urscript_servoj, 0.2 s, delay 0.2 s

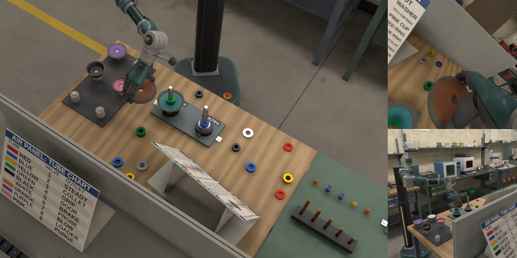R joints 82 59 -89 87 49 -75 80, 630 -382 1030, 1 -1 -100, 71 -70 1, 96, tips 15 -18 120, 21 116 118, 5 114 122, -12 111 120, -28 103 103. Torso joints 786. Base. Camera 1716 -339 2506, -52 8 -85, 10 99 4
servoj([1.4363, 1.0295, -1.5575, 1.5241, 0.8471, -1.3087, 1.3966])
rq_move(0)
set_thumb([0.015, -0.018, 0.120])
set_index([0.021, 0.116, 0.118])
set_middle([0.005, 0.114, 0.122])
set_ring([-0.012, 0.111, 0.120])
set_little([-0.028, 0.103, 0.103])
set_torso([0.786])
set_base([0.000, 0.000, 0.0000])

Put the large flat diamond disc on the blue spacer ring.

servoj([1.4781, 0.8108, -1.5167, 1.4771, 0.8504, -1.4553, 1.4466])
set_thumb([0.011, -0.006, 0.122])
set_index([0.019, 0.107, 0.121])
set_middle([0.005, 0.103, 0.125])
set_ring([-0.010, 0.104, 0.122])
set_little([-0.029, 0.106, 0.101])
set_base([0.000, 0.000, -0.0001])
